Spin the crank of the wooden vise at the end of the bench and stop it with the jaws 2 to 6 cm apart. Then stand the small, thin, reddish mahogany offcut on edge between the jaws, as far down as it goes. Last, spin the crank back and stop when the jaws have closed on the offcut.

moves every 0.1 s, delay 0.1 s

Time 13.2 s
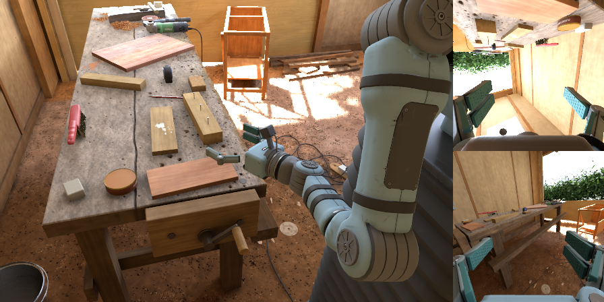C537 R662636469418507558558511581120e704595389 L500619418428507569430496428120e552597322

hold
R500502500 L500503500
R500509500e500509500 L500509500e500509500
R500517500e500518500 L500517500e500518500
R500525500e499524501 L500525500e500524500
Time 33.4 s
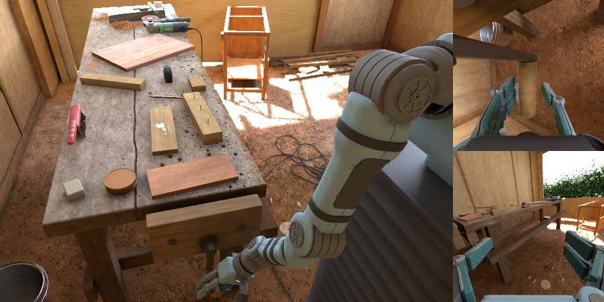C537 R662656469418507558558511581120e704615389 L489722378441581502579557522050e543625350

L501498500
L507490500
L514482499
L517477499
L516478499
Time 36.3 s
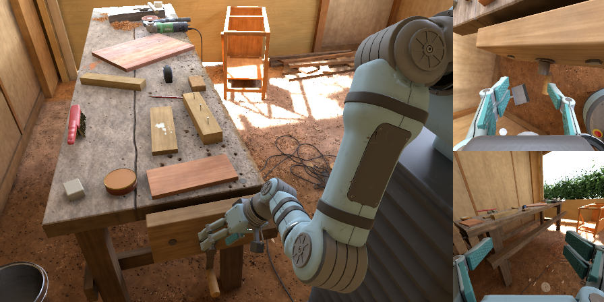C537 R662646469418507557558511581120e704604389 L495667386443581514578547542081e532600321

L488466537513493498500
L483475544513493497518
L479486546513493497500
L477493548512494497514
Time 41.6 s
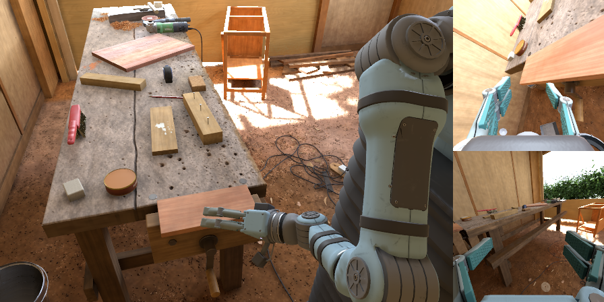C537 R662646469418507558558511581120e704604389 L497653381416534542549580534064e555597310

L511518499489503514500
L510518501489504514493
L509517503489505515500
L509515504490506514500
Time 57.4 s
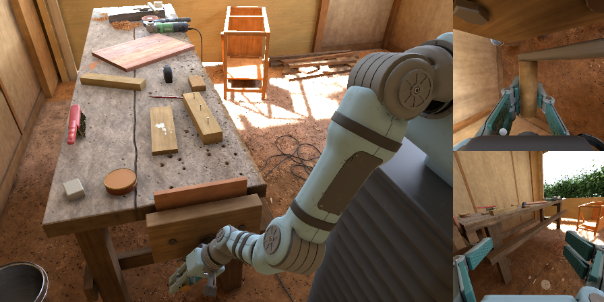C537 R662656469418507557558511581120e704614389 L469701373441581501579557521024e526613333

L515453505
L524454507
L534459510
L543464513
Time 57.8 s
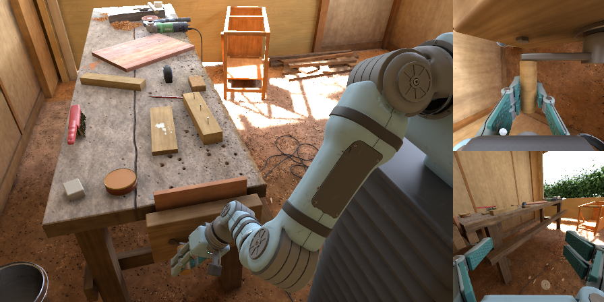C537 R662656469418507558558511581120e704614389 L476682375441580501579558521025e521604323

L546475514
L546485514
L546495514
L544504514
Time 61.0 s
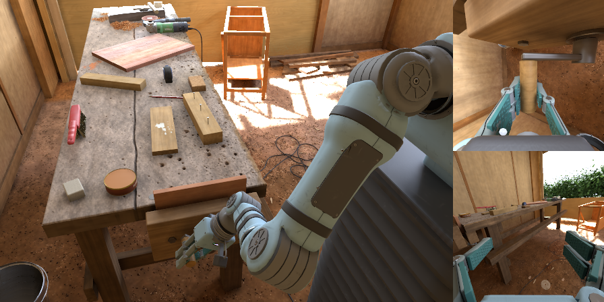C537 R662656469419507558558511581120e704614389 L480678377441580501579558521024e524606323

L546484514
L546493514
L546501514
L543510513
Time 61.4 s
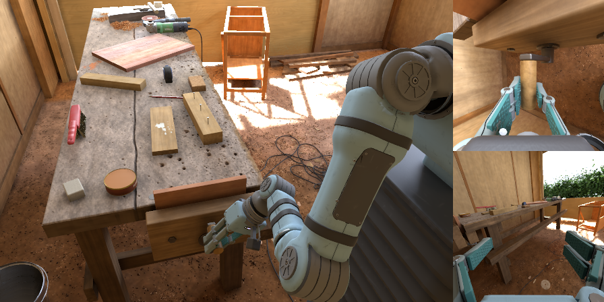C537 R662656469419507558558511581120e704614389 L498674383440580501578559521025e544616324

L536518511
L531524510
L523529508
L516534505
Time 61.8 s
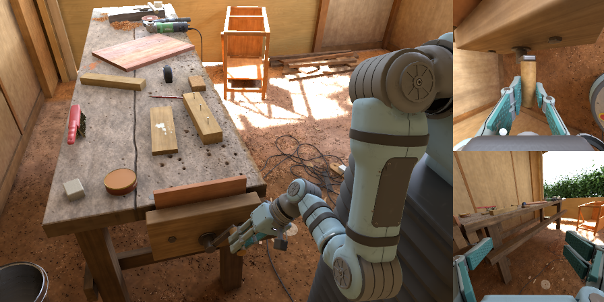C537 R662656469419507558558511581120e704614389 L512682387439579501578559521025e562621330

L508540503501500497490
L500543501
L490546498
L482546496
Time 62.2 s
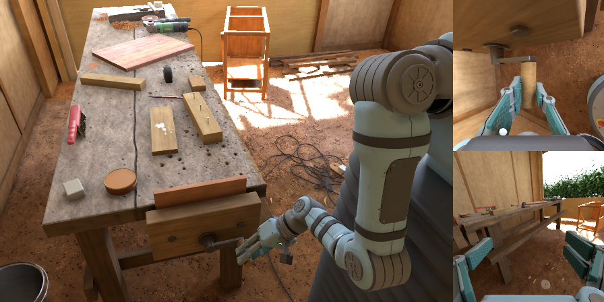C537 R663656469418507558558511581120e704614389 L514699388438579502577560521025e561624338

L471543493
L464538491
L459529489
L459520489
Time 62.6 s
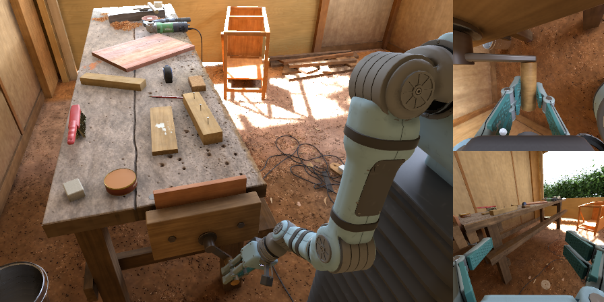C537 R662656469418507557558511581120e704614389 L500717384440580503578558521025e549625347

L461512489
L467506490499499499505
L472502492
L477499493499499500492
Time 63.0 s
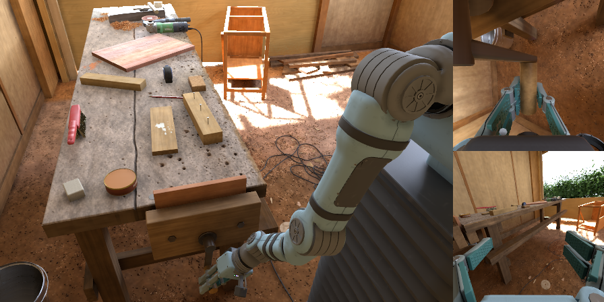C537 R663656469418507558558511581120e704614389 L486720381441581503579557521024e539624352

L483497495499500500504
L486496496
L489496496
hold
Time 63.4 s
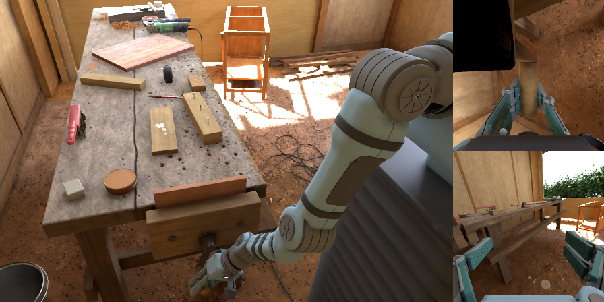C537 R662656469418507558558511581120e704614389 L481719380441581502579557521024e538624352

L491497497
hold
hold
hold
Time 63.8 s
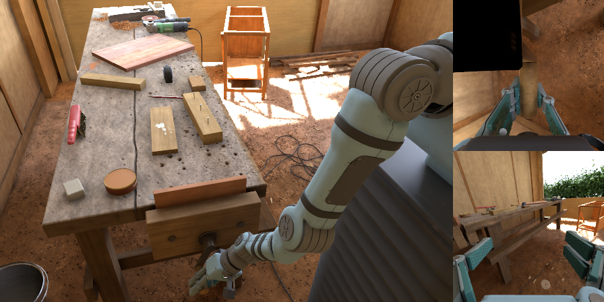C537 R662656469418507557558511581120e704614389 L481719379441581502579557521024e537624352

L491497497500500500536
hold
hold
hold
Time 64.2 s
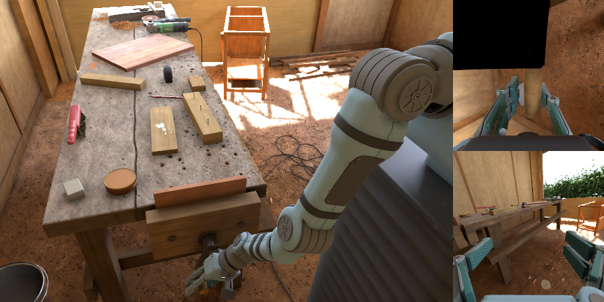C537 R662656469418507557558511581120e704614389 L479718379441581502579557522050e536623351

L501500500
L501500501
L509493500
L523479498
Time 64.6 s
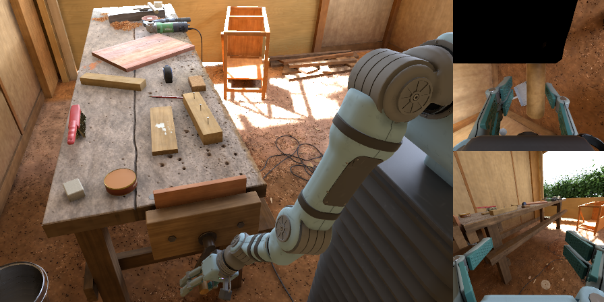C537 R662656469419507558558511581120e704614389 L479718379441581502579557521060e537623349

L533470491500500500515
L534468484
L530470480500500501526
L523476481
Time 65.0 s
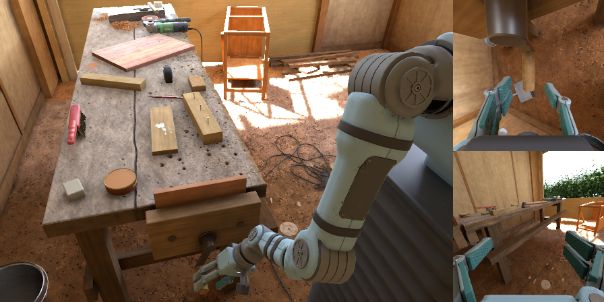C537 R662656469418507558558511581120e704614389 L493706374442581502580557521077e544619329

L517482484500500500505
L512488489
L507493494
L503497497
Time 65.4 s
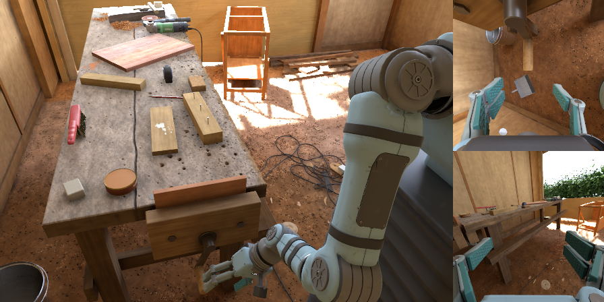C537 R662656469418507557558511581120e704614389 L500698368442581502580557522089e546615321

hold
hold
hold
hold
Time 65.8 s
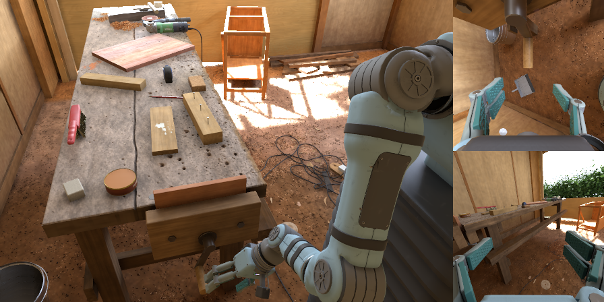C537 R662656469418507557558511581120e704614389 L500698368441581502579557521089e547615321

hold
hold
hold
hold
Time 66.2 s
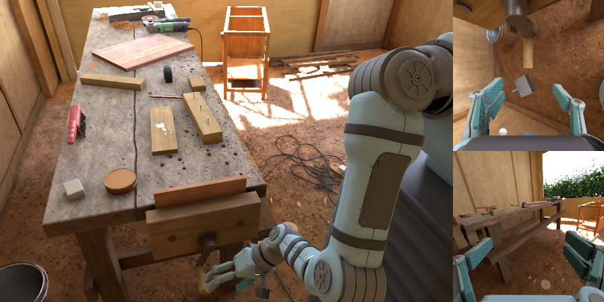C537 R662656469418507557558511581120e704614389 L500698368441581502579557522089e547615321

hold
hold
hold
hold
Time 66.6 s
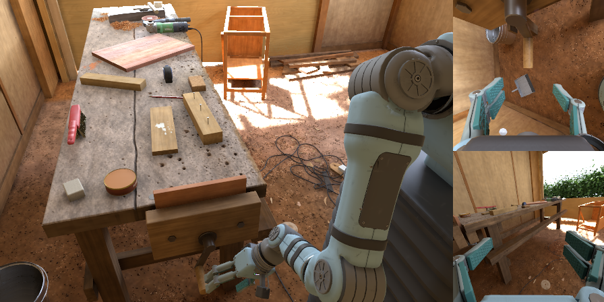C537 R662656469418507557558511581120e704614389 L500698368441581502579557521089e547615321

done
